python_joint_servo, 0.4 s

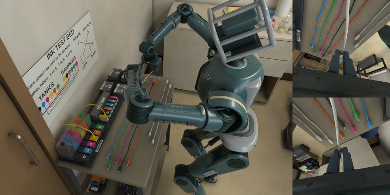R joints 112 34 -118 104 102 -95 -8, 419 -220 127, -13 -38 -91, 95 -31 0, 10. L joints 108 24 -109 99 104 -100 -3, 419 149 141, -12 38 -91, -96 -29 0, 10. Torso joints 359. Base. Camera 142 836 986, 22 -67 -71, -96 -28 -3
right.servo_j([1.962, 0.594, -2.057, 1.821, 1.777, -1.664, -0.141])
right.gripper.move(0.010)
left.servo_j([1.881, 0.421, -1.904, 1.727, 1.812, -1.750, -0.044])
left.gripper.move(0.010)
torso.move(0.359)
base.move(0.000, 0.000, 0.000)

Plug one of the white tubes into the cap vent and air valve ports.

right.servo_j([1.999, 0.665, -1.960, 1.616, 1.865, -1.632, -0.197])
right.gripper.move(0.000)
left.servo_j([1.912, 0.364, -1.805, 1.479, 1.890, -1.681, -0.032])
left.gripper.move(0.000)
